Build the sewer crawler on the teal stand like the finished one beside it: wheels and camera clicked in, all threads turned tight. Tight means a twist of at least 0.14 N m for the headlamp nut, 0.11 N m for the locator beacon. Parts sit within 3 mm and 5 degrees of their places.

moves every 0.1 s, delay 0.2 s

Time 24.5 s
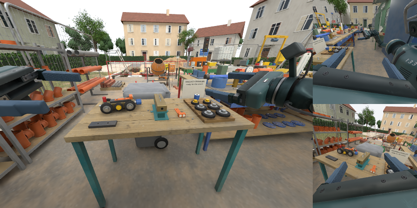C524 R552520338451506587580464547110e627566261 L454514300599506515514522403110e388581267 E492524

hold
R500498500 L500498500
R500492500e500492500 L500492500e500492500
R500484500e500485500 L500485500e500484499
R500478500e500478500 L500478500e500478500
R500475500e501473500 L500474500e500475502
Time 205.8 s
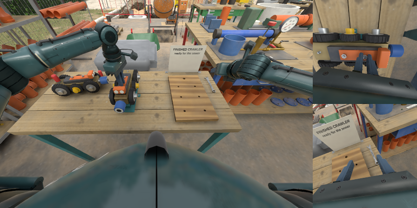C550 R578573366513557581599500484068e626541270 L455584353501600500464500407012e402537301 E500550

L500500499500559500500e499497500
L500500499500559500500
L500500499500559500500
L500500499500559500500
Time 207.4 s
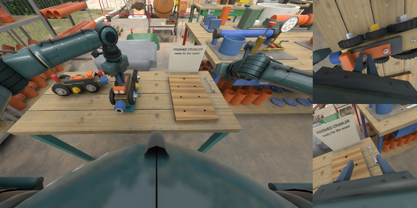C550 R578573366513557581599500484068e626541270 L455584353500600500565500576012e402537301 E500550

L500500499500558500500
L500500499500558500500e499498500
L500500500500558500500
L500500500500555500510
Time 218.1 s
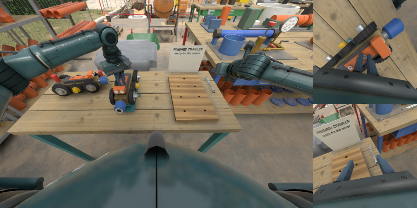C550 R578573366513557581599500484068e626541270 L455585354500600500410500456012e402538301 E500550

L500500499499559500500e500498500
L499500499499559500500
L499500499500559500500
L499500499500558501500
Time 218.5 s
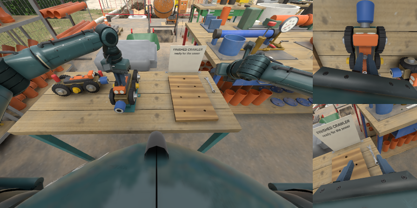C550 R578573366513557581599500484068e626541270 L455585354501600500409501541012e402538301 E500550

L499500499500558501500e499496500
L499500499500559501500
L499500499500559501500
L498500499500558501500
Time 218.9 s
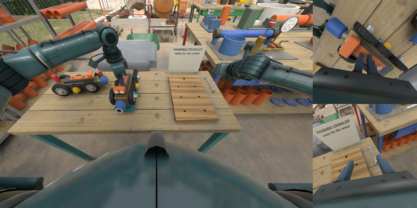C550 R578573366513557581599500484068e626541271 L455585353501600500472500596012e402537301 E500550

L498500499500558501500
L499500500500558501500e499496500
L499500500500558500500
L499500500500558500500
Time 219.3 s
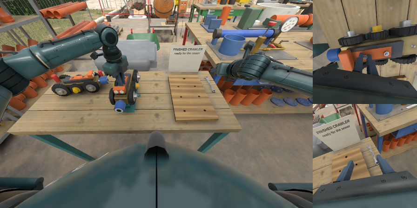C550 R578573366513557581599500484068e626541271 L455585353501600500556500583012e402537301 E500550

L499500500500555501500
L499500500500535501500
L499500499500514500500
hold
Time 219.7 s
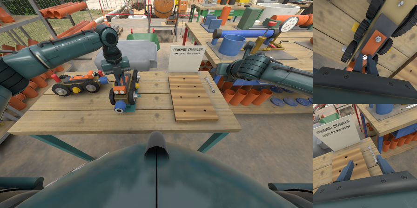C550 R578573366513557581599500484068e626541270 L455585353500600500597500526013e402537301 E500550

hold
L499500499499501500511
hold
hold
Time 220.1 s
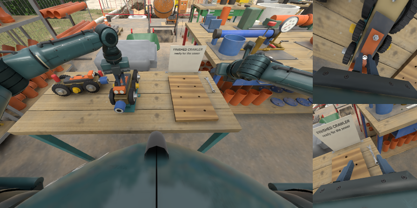C550 R578573366513557581599500484068e626541271 L455585353500600500597500524022e402537301 E500550

hold
L501497500
L501482500
L500465501
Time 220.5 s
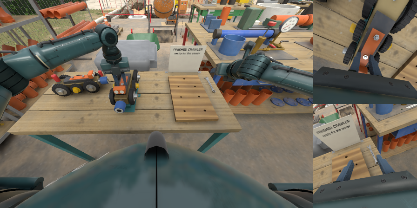C550 R578573366513557581599500484068e626541271 L455585353500600499597500524024e402537301 E500550

L500458501e504478501
L500462500
L500472499
L500483500
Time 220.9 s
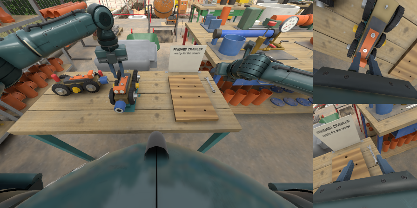C550 R578572366513557581599500484068e626541271 L455567353501600500597500524024e403529301 E500550

L500492500
hold
hold
hold
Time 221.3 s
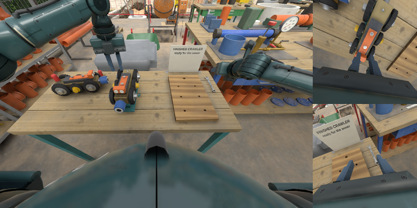C550 R578572366513557581599500484068e626541271 L455564353500600500597500524024e404527301 E500550

B501501499
B503505496
B507511492
B511518488
B514523484
B517527481
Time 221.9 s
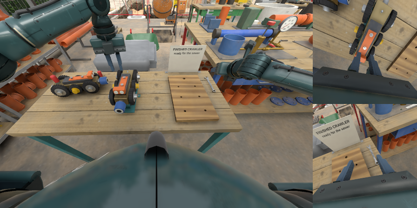C550 R578572366513557581599500484068e625541271 L455564353500600500597500524024e403527303 E500550

B519530479
B521533477
B522534475
B523535475
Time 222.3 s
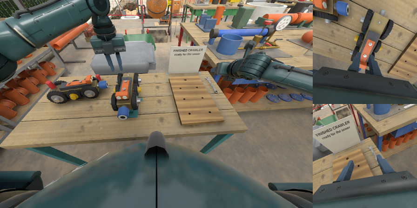C550 R578572366513557581599500484068e626541271 L455564353500600500597500524024e404527301 E500550

B522534476
B521533477
B519530478
B517526481
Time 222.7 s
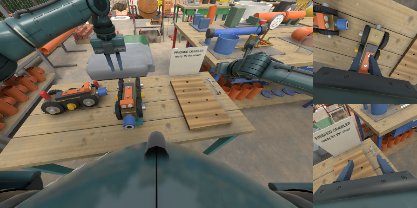C550 R578572366513557581599500484068e626541270 L455564353500600499597500524024e404527301 E500550

B514522484
B511517487
B507512491
B504506496
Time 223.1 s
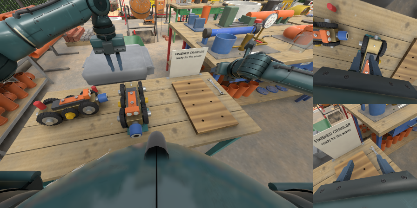C550 R578572366513557581599500484068e627541270 L455564353501600499597500524024e404527301 E500550

hold
hold
hold
hold
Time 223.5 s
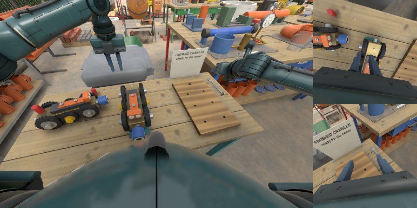C550 R578572366513557581599500484068e626541270 L455564353500600499597500524024e404527301 E500550

hold
hold
L487508506500478500520
L473516513500456500500
L467519515500448500500
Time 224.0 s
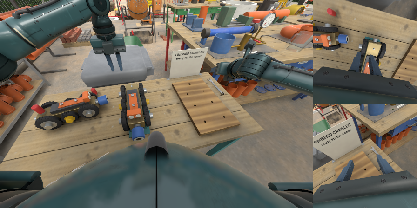C550 R578572366513557581599500484068e626541271 L455564353500600500596500527024e403527301 E500550

L468518515500449500500e489506493
L468518514500448500500e492505496
L468518515500448501500e493506495
L468519515500448501500e496507498
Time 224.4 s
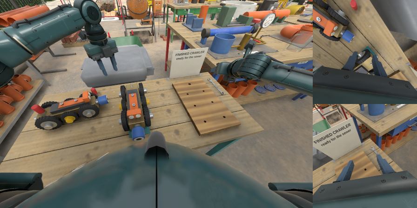C550 R578572366513557581599500484068e626541271 L440572360501600499550500587044e399531298 E500550

L468519515501448501500e497507499
L468518514501448500500e497506499
L468517514501449500500
L468518515500449500500
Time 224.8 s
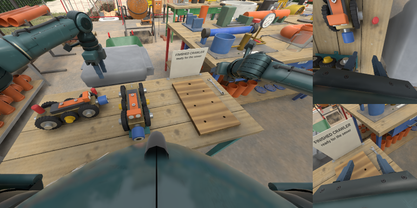C550 R578572366513557581599500484068e626541271 L426580366500600500473500596044e397533297 E500550

L469519515500448500500
L469518515500448500500
L469518514500449501500
L471516513500453501500
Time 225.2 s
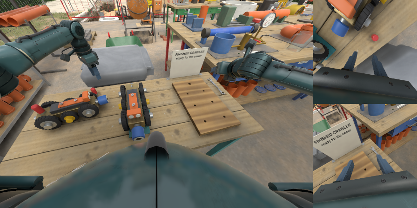C550 R578572366513557581599500484068e626540271 L412588372501600500413501549044e399537299 E500550

L475514512501459501500
L482510509501470501500
L489506505500482500500
L495503503500492500500
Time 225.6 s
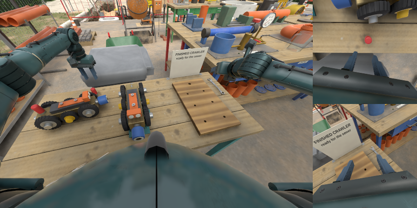C550 R578572366513557581599500484068e626540271 L400595378501600500401501485044e406540303 E500550

hold
L500500500
hold
hold
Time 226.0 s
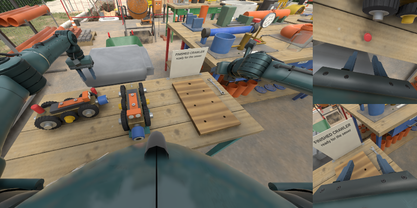C550 R578572366513557581599500484068e626540271 L399596379501600500404501474044e409540304 E500550

L503507490e477501487
L507513480
L507518474
L507518477
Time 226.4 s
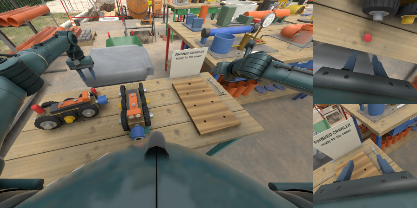C550 R578573366513557581599500484068e626541270 L399598376500600500403500474044e400541299 E500550

L505518484
L503517493
L501515498
L500514499
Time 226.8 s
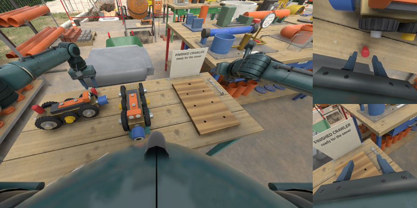C550 R578573366513557581599500484068e626541271 L402606368500600500403500474044e393545293 E500550

L500509500
L500504500
hold
L500500500500500500494
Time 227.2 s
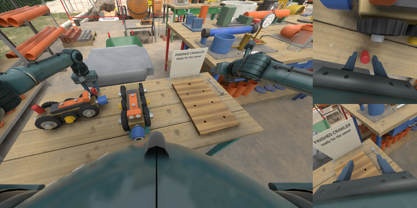C550 R578573366513557581599500484068e626541271 L402611367500600500403500474044e393547293 E500550

hold
L500500500500500500494
L500500500500500500494
L500500500500500500494
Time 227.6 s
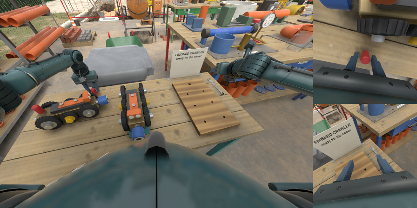C550 R578572366513557581599500484068e626541271 L402611367500600500403500474035e393547293 E500550

L500500500500500500494
L500500500500500500494
L500500500500500500494
hold
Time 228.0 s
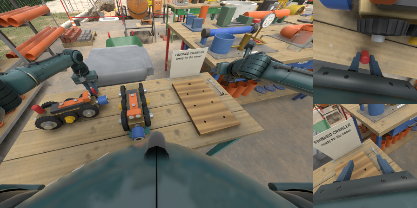C550 R578572366513557581599500484068e626541271 L402611367500600500403500474025e393547293 E500550

hold
L500500500500500500494
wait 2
L500485500
L502469500500499500500
L511459497500491500500e495480498
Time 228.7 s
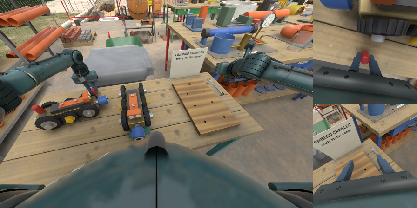C550 R578573366513557581599500484068e626541270 L402607367500600500403500474024e393546293 E500550

L522458493500482500500
L530460491500476500500
L534464490500472499500
L537466490500470499500
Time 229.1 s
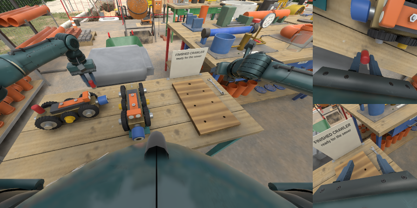C550 R578572366513557581599500484068e626541271 L410591365500600500412500452024e391538292 E500550

L538468489499469500500
L541471488499467500500
L543477488500465500500e509488506
L546484487500462500500
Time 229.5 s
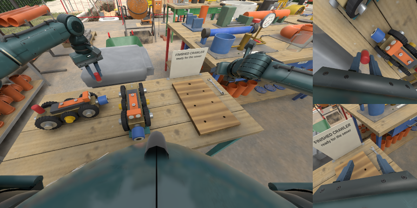C550 R578572366513557581599500484068e626541271 L427577360500600500443500418024e393534294 E500550

L548491486500461499500
L545497487500464499500
L539499489500468500500
L528500492500476500500
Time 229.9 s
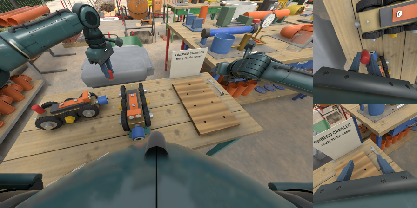C550 R578573366513557581599500484068e626541271 L449572354500600500500500400024e399532299 E500550

L517500495500486499500
L507500498500493499500
hold
hold
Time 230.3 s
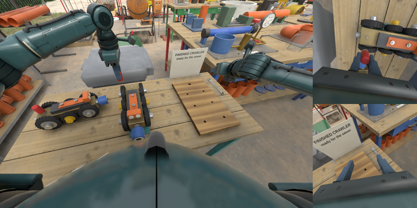C550 R578573366513557581599500484068e626541271 L456572352501600500520500402024e403532301 E500550

L511504503500495500500e509496505
L522508505500489500500
L525510506500488500500
L521510505500490500500
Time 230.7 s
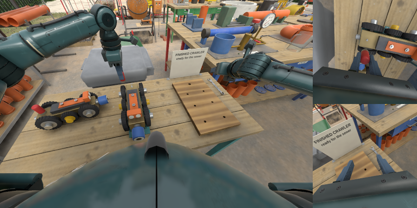C550 R578572366513557581599500484068e626541271 L462574354501600500530500405024e406531303 E500550

L512511502500494500500
L504510501
L501506500
hold
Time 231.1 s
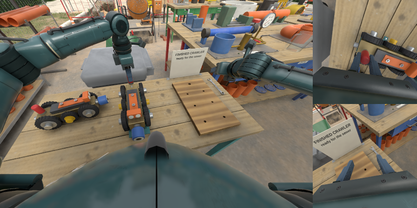C550 R578572366513557581599500484068e626541271 L466579355501600500537500407024e411533305 E500550

L500500500
hold
L499500500500499500500
L499501500
L499503500
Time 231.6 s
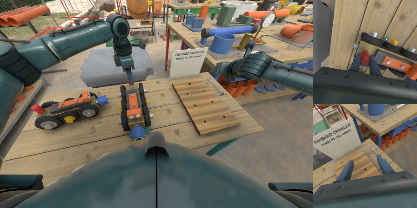C550 R578572366513557581599500484068e626541271 L466579355501600500538500407024e411533305 E500550

L500504500
L500504500
L500505500
L500506500
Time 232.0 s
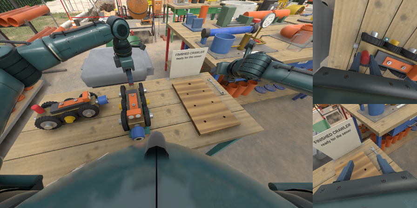C550 R578572366513557581599500484068e626541271 L466581355501600500538500407024e410534305 E500550

hold
hold
hold
L500501501
